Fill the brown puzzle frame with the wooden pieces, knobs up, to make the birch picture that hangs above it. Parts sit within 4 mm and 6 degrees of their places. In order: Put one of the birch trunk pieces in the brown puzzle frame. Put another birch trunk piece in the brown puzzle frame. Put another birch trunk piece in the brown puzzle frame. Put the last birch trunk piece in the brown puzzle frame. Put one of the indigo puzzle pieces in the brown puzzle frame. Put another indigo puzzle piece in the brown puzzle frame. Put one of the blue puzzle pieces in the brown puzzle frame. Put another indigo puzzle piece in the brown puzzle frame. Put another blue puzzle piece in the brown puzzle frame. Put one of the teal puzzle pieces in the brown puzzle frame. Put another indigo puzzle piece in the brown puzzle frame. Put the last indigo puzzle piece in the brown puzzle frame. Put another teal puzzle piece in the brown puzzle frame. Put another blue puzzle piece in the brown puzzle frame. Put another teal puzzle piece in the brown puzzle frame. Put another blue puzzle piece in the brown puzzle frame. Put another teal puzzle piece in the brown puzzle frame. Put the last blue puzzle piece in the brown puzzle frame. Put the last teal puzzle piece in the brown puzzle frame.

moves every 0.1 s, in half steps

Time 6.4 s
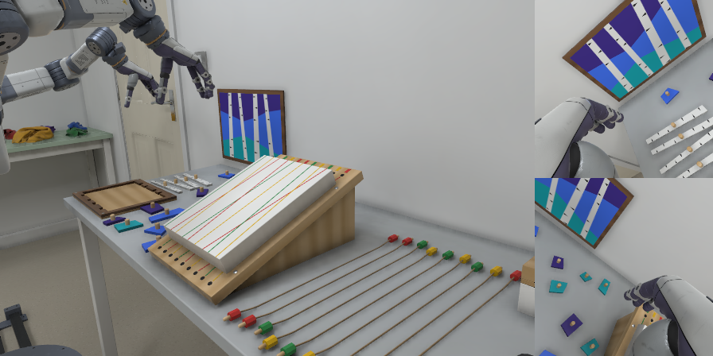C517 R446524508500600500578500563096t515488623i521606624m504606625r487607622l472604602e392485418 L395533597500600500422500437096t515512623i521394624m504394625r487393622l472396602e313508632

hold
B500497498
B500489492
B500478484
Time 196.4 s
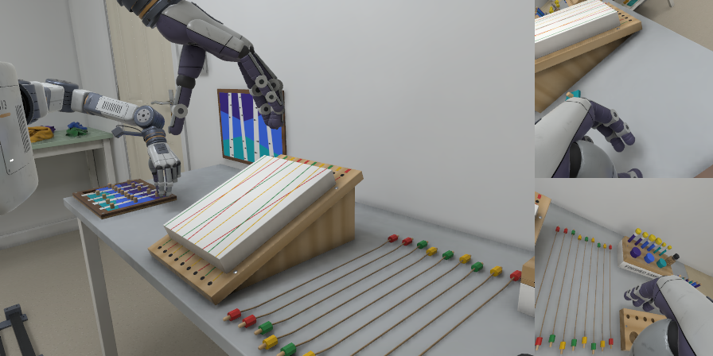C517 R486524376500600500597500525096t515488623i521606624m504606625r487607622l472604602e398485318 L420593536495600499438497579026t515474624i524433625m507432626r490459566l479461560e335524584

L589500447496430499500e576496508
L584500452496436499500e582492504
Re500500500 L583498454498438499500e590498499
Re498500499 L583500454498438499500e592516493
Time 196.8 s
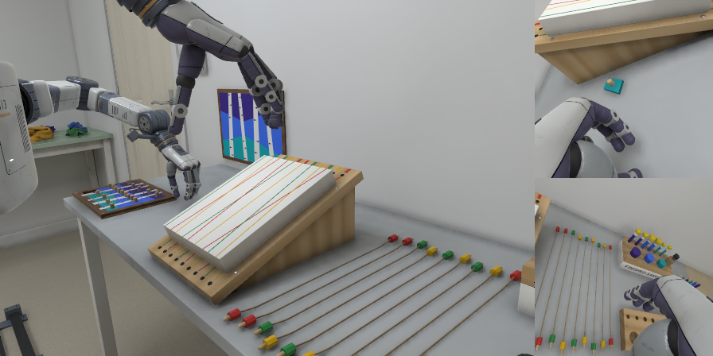C517 R486524376500600500597500525096t515488623i521606624m504606625r487607622l472604602e398485318 L437593526495600495410498544026t515474624i524433625m507432626r490459566l479461560e352523584

L585500452496436499500e597540486
L596500446496426499500e621554472
L609500440494416498500
L618500434495412496500
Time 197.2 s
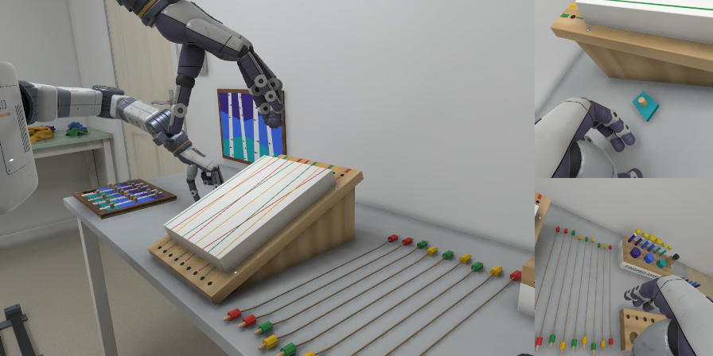C517 R486524376500600500597500525096t515488623i521606624m504606625r487607622l472604602e398485318 L452593516498600491400498504026t515474624i524433625m507432626r490459566l479461560e375532579

L608502437497418497500
L581508453499436497500
L551514470501458498500
L523510489501480498500
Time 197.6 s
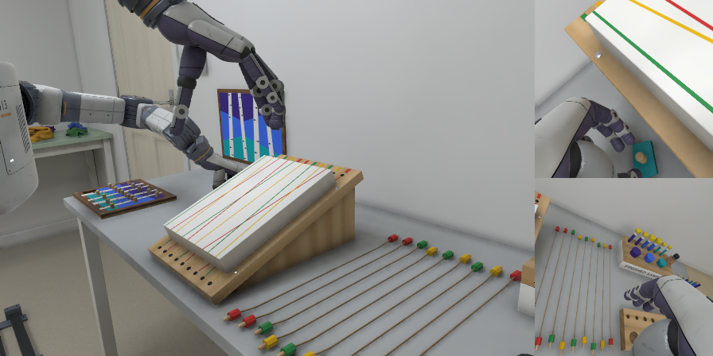C517 R486524376500600500597500525096t515488623i521606624m504606625r487607622l472604602e398485318 L472594505505599489411499454026t515474624i524433625m507432626r490459566l479461560e397538566

hold
hold
hold
hold
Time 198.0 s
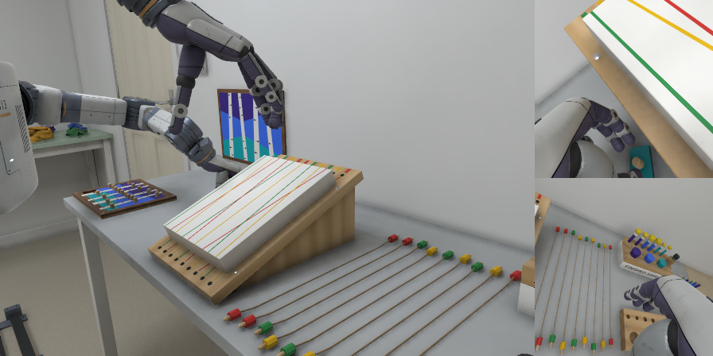C517 R486524376500600500597500525096t515488623i521606624m504606625r487607622l472604602e398485318 L473595504506599489413500452026t515474624i524433625m507432626r490459566l479461560e399539565

L500516500t500495500i500504500m500506500
L498528499
L498532499t500495500i500504500m500506500e501508496
L501522498t500499499i499500500m500501499
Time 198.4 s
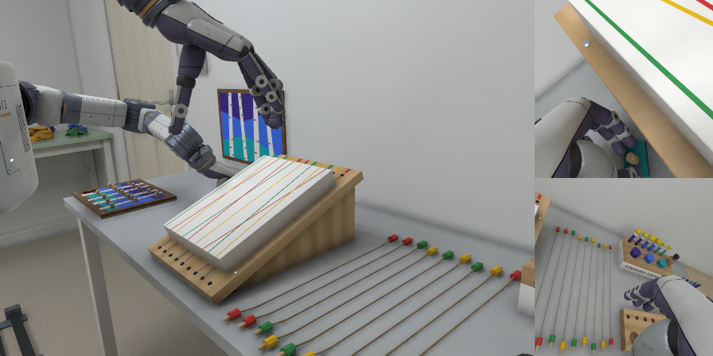C517 R486524376500600500597500525096t515488623i521606624m504606625r487607622l472604602e398485318 L473599504506599489412500452016t515469624i524437625m507438626r490459566l479461560e398541564

L501512498t500498499i499501500m500501499l500500499
Lt500498500i500503500m500501500l500499500
Lt500499500i500501500l500500499
Lm500501500r500500499l500500499
Lt500501500i500499500r500500501l500500501
Lt500499500i500501500r499500500l500500499
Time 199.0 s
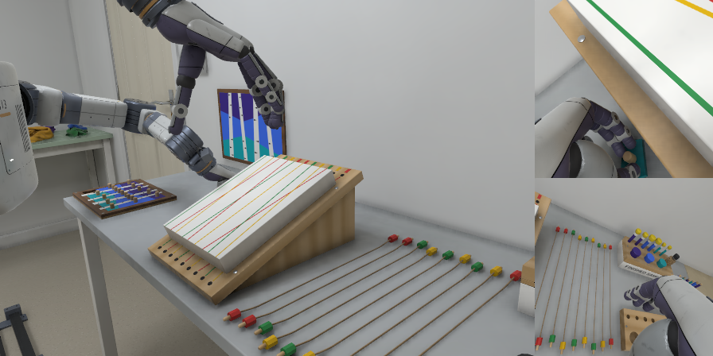C517 R486524376500600500597500525096t515488623i521606624m504606625r487607622l472604602e398485318 L473600504506599489412500452014t515468624i523438625m507440625r490459566l479461559e399541564

Lt500497500i500504500m500505500r500500501l500500501
Lt500496500i500505500m500504500
Li500505500m500504500
Lt500497500i500505500m500505500
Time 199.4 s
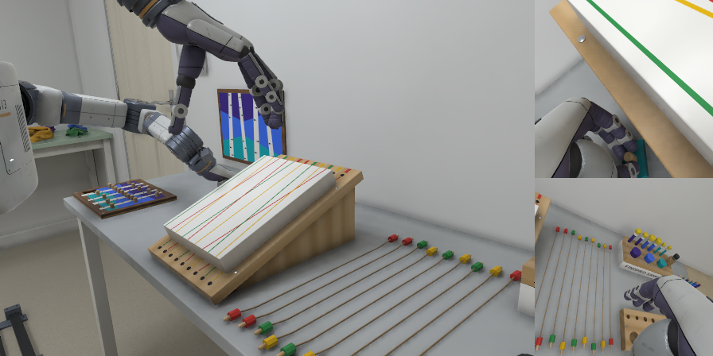C517 R486524376500600500597500525096t515488623i521606624m504606625r487607622l472604602e398485318 L473600504506599489412500452007t516465624i524443625m507443625r490459566l479461560e399541564

Lt499501500i500505500m499500500
Li500502500m500501500
Lt500498499i500500499r500500499l500500499
L500490500t500496499i500500499m500502499
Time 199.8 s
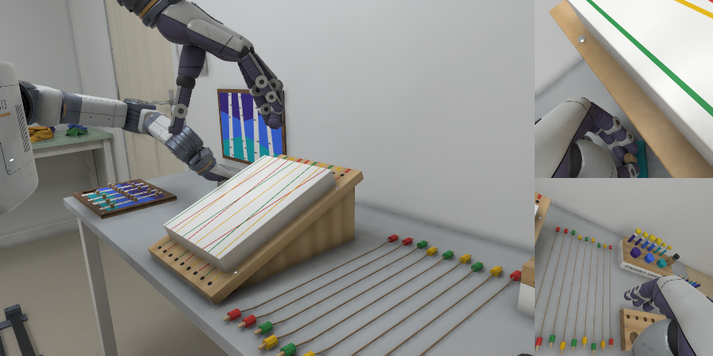C517 R486524376500600500597500525096t515488623i521606624m504606625r487607622l472604602e398485318 L473600504506599489412500452007t515466624i524445625m507444626r491459566l479461559e399541564

L500468500r500500498l500500498
L502454501t501497500
L500454500
L500468500m500501500
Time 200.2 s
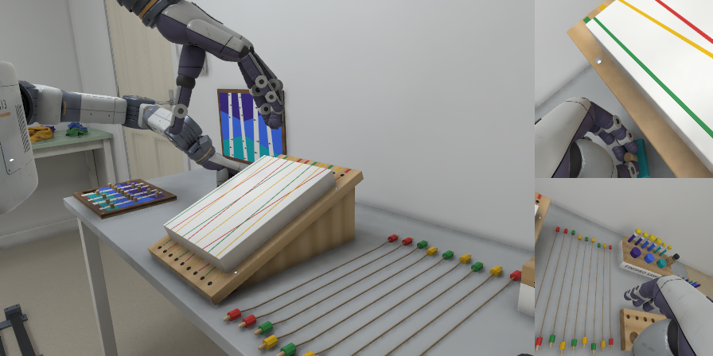C517 R486524376500600500597500525096t515488623i521606624m504606625r487607622l472604602e398485318 L473592504506599489412500452006t516465625i524444625m506445625r491459564l478461558e399538565

hold
hold
hold
L484498509500510500500
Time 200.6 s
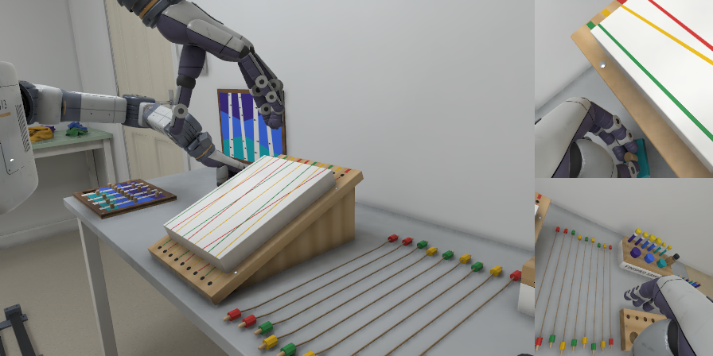C517 R486524376500600500597500525096t515488623i521606624m504606625r487607622l472604602e398485318 L473591504506599489412500452006t516465625i524444625m506444626r491459564l478461558e399537565

L462498522500522500500
L429500544500544500500
L399502561502562501500e361468579
L381500569502572501500
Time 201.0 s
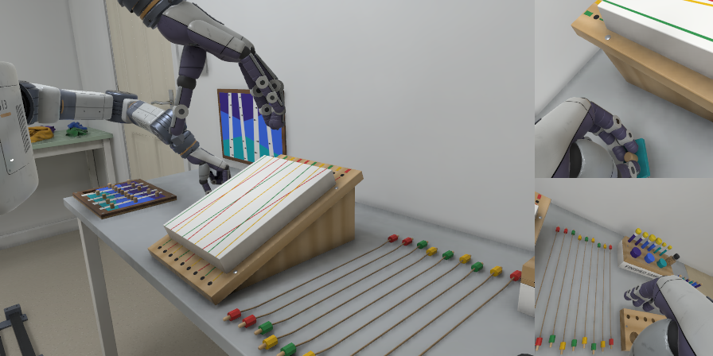C517 R486524376500600500597500525096t515488623i521606624m504606625r487607622l472604602e398485318 L458591514502599489402500482006t516465625i524444625m506444626r491459564l478461558e382534576

L379498569501572503500
L387500565499570502500
L395500562499566502500
L400500559500562500500
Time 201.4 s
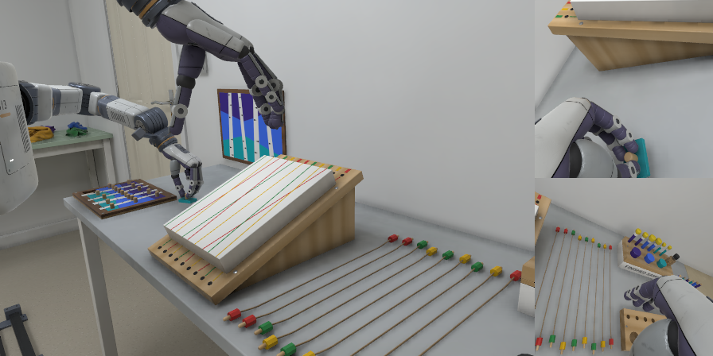C517 R486524376500600500597500525096t515488623i521606624m504606625r487607622l472604602e398485318 L438591525497599490403499523006t516465625i524444625m506444626r491459564l478461558e351527584

L403500556500560500500
L402500558502560501500
L402500558502562501500
L400500559500564500500
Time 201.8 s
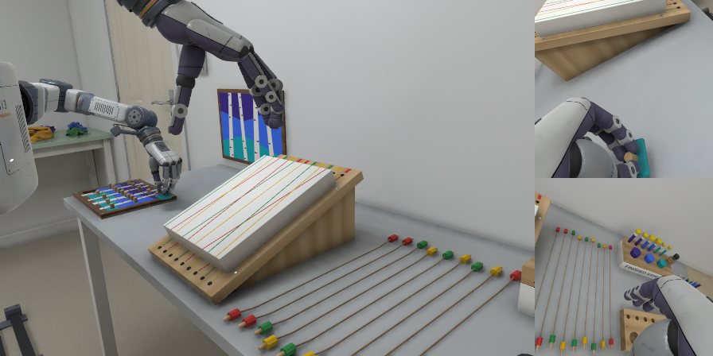C517 R486524376500600500597500525096t515488623i521606624m504606625r487607622l472604602e398485318 L416591538494600494423499564006t516465625i524444625m506444626r491459564l478461558e329523583

L392500563500568500500
L384500566500572500500
L379500569500574500500e437496479
L379500569499574502500
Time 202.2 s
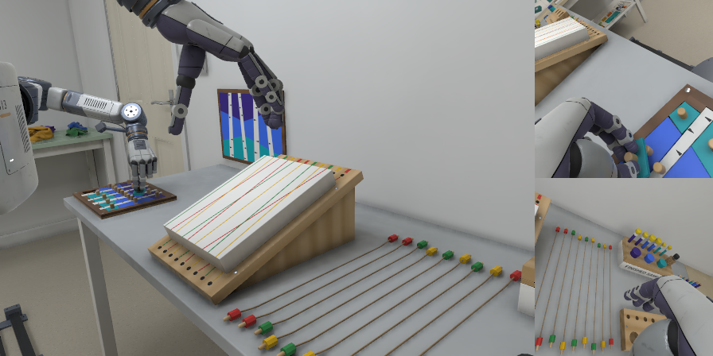C517 R486524376500600500597500525096t515488623i521606624m504606625r487607622l472604602e398485318 L394591551493600498462499592006t516465625i524444625m506444626r491459564l478461558e315521578

L381500569499574502500
L379500569501576503500
L377500570502576501500
L377500570500576500500
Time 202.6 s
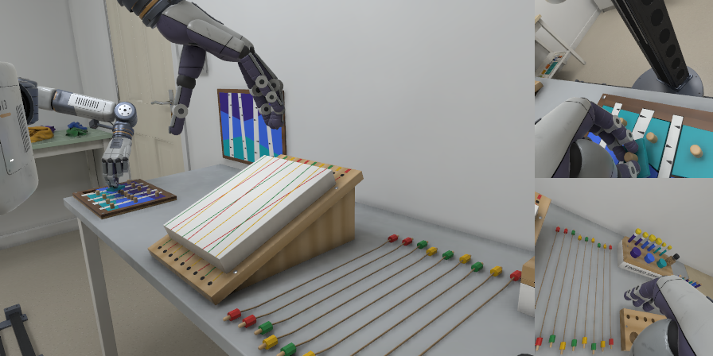C517 R486524376500600500597500525096t515488623i521606624m504606625r487607622l472604602e398485318 L370591565495600502511498599006t516465625i524444625m506444626r491459564l478461558e306519574

L376500572500576500500
L381500569499574502500e462490476
L402502558501560503500e470494478
L432506539501542503500
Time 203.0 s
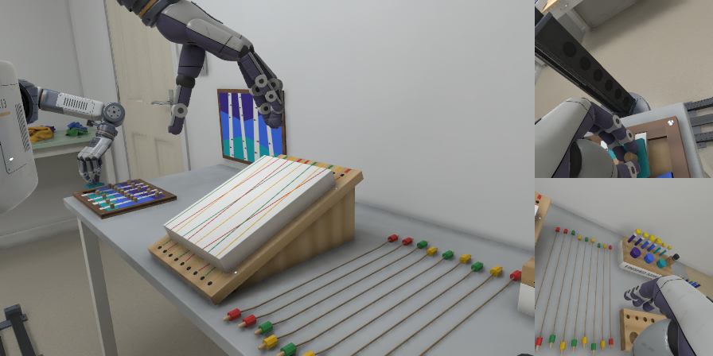C517 R486524376500600500597500525096t515488623i521606624m504606625r487607622l472604602e398484318 L351591577497600504550498587006t516465625i524444625m506445626r491459564l478461558e298517569

L462506522501522503500
L486502510
L497500503499502502500
hold
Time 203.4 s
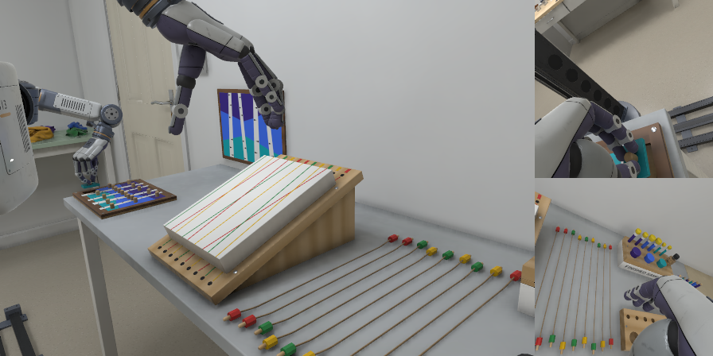C517 R486524376500600500597500525096t515488623i521606624m504606625r487607622l472604602e398485318 L346592580497600504558498581006t516465625i524444625m506444626r491459564l478461558e296516568

hold
L501514496515500501500
L503528492526500499500
L501526492522500499500
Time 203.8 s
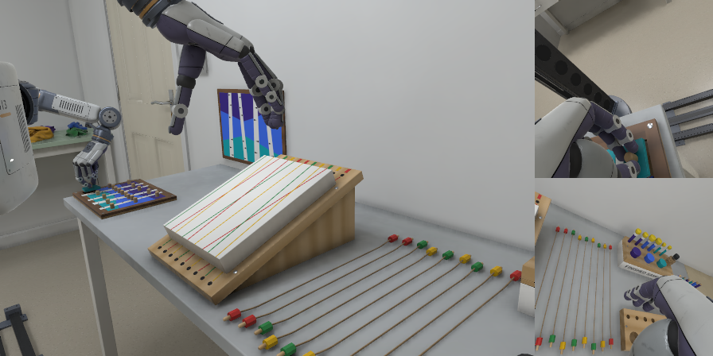C517 R486524376500600500597500525096t515488623i521606624m504606625r487607622l472604602e398485318 L346595579496599513558492581006t516465625i524444625m506445626r491459564l478461558e296516567

L500514494509500499500
L499506496500500500500
L499506496496500499500
L500506500490500498500
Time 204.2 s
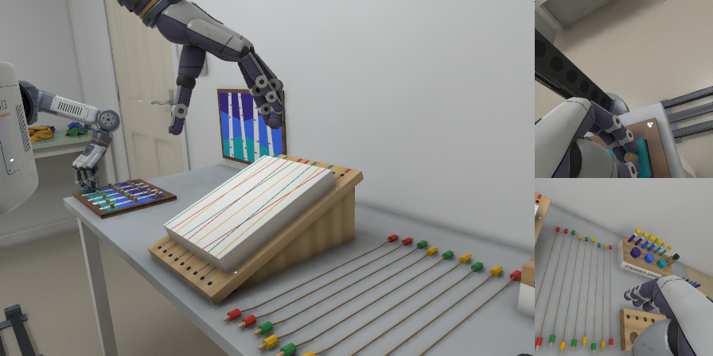C517 R486524376500600500597500525096t515488623i521606624m504606625r487607622l472604602e398485318 L346597578497599515558489581006t516465625i524444625m506445625r491459564l478461558e296516567

L501508504484500496500
L500510506484500498500t499497499
L500510506485500499500
hold
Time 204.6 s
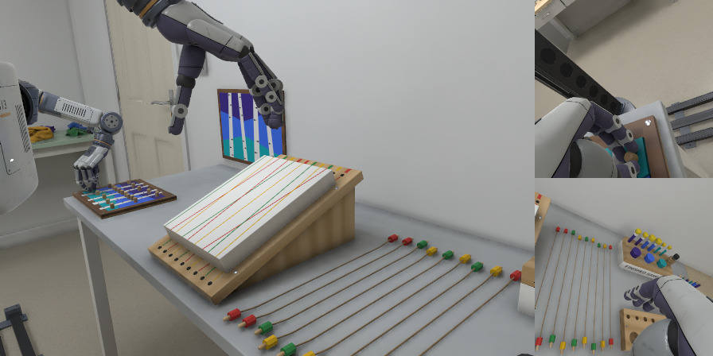C517 R486524376500600500597500525096t515488623i521606624m504606625r487607622l472604602e398485318 L346599579498600506558496581005t516465624i524444625m506445625r491459564l478461558e297516569

L500502500
hold
L500502500
hold
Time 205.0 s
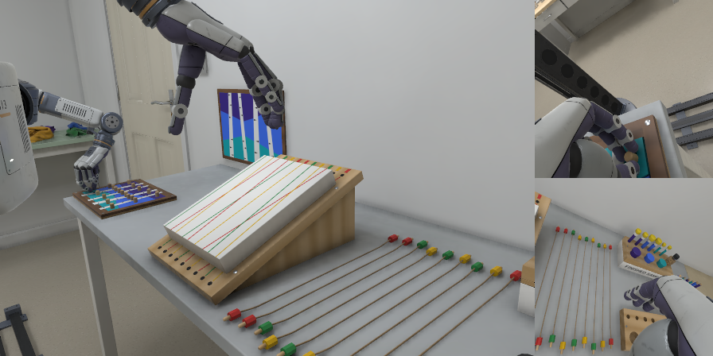C517 R486524376500600500597500525096t515488623i521606624m504606625r487607622l472604602e398485318 L346599579498600505558497581005t515465624i524444625m506445625r491459564l478461558e298516569

Lt500499500i500501500
L500502500t501500500i500501500
Lt500502500i500498500m500498500
L500498500t500504500i500495500m500495500
L500484500t500510500i501489500m500487500r500500501
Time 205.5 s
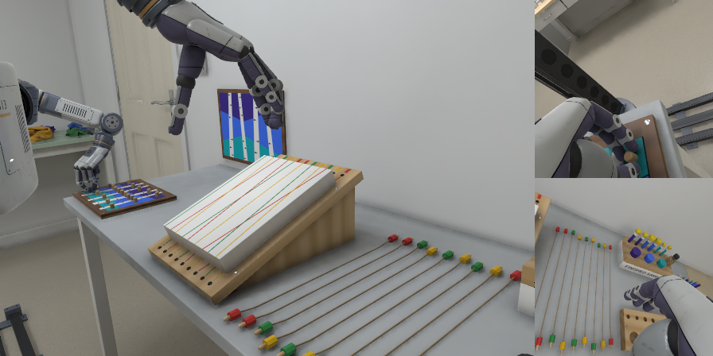C517 R486524376500600500597500525096t515488623i521606624m504606625r487607622l472604602e398485318 L346599579498600505558497581009t515467624i524442625m506444625r491459564l478461558e298516569

L500458500t500508500i500490500m500489500l500500501e485502488
L500444500496494499500t500505500i499494500
L501444503492484497500r500500501l500500502
L517436511493464495500e492480493
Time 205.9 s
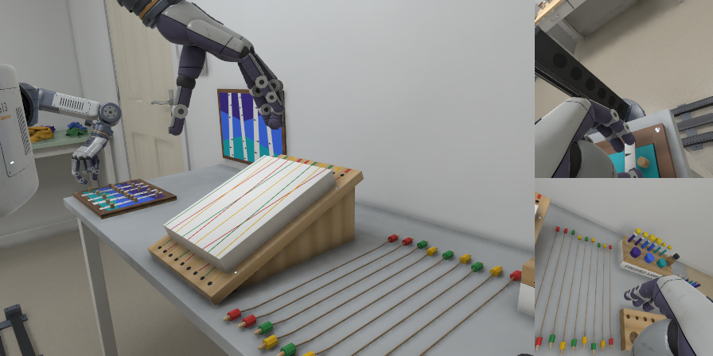C517 R486524376500600500597500524096t515488623i521606624m504606625r487607622l472604602e398485318 L346590579499600502555499584026t515474625i524433625m506433625r491460565l478461559e295516566

L542418524495440496500e506474502
L570410536498424499500e522476515
L594416547500420500500e537494526
L609434552500420500500
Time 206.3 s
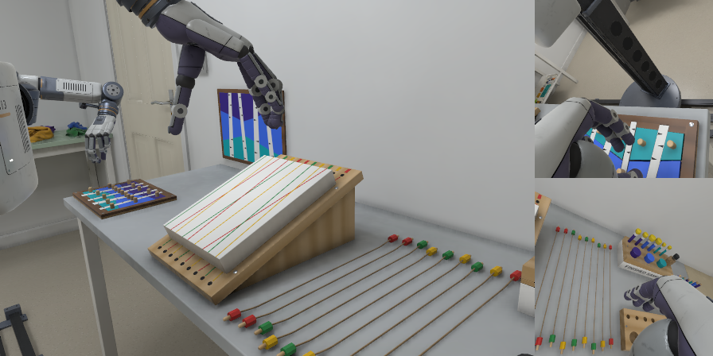C517 R486524376500600500597500525096t515488623i521606624m504606625r487607622l472604602e398485318 L358573585500600500512500599027t515474625i524433625m506433625r491460566l478461560e298513569

L615452557500418500500
L600470551500428500500
L572484537501446498500
L540496519501468498500
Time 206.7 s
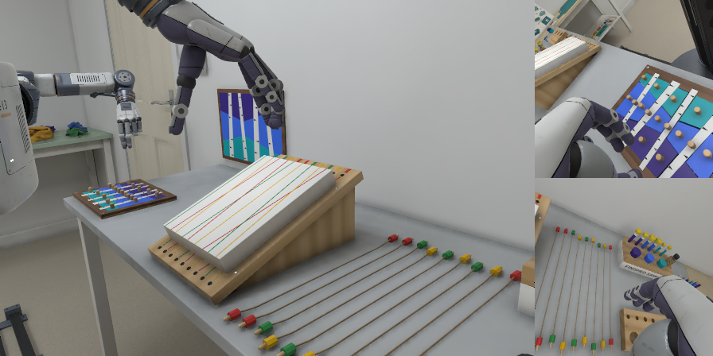C517 R486524376500600500597500525096t515488623i521606624m504606625r487607622l472604602e398485318 L377566594499600500468500595027t515474625i524433625m506433625r491460566l478461560e307515574

hold
hold
hold
hold
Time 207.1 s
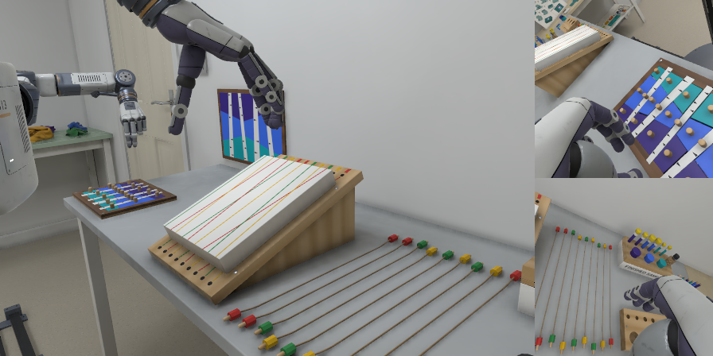C517 R486524376500600500597500525096t515488623i521606624m504606625r487607622l472604602e398485318 L380566595500600500459500591027t515474625i524433625m506433625r491460566l478461560e307515574

hold
hold
hold
hold
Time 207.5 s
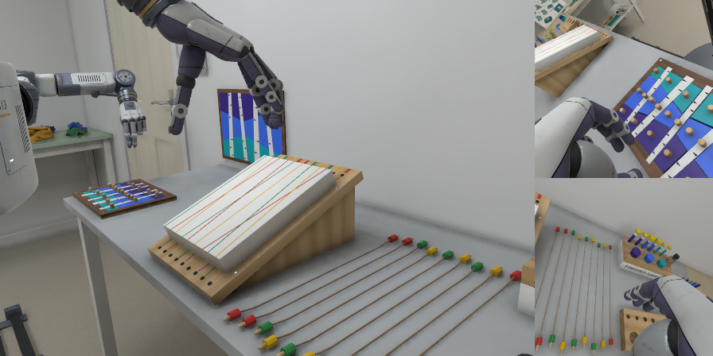C517 R486524376500600500597500525096t515488623i521606624m504606625r487607622l472604602e398485318 L380566595500600500459500591027t515474625i524433625m506433625r491460566l478461560e307515574

hold
hold
hold
hold
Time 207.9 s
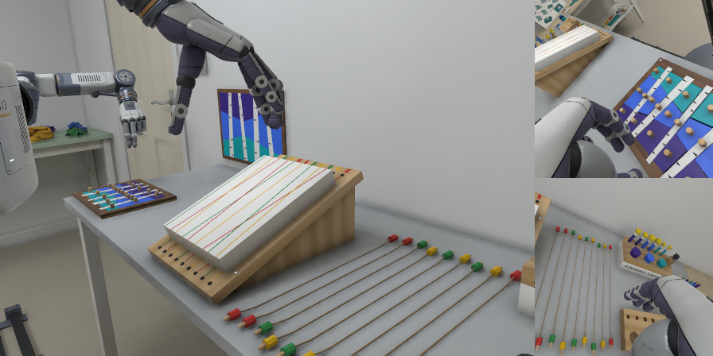C517 R486524376500600500597500525096t515488623i521606624m504606625r487607622l472604602e398485318 L380566595500600500459500591027t515474625i524433625m506433625r491460566l478461560e307515574

done
